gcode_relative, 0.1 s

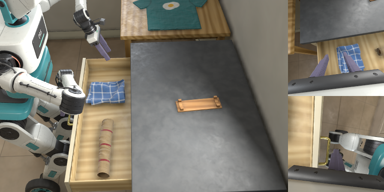R 184 -100 716, -24 0 -97, -97 -1 24, 0. L 407 192 857, 41 1 -91, 1 -100 0, 60. Base. Camera 600 -1196 1962, 0 70 -72, 100 -1 -1

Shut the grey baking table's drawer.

T1 G91 G1 X2.1 Y3.5 Z-10.8
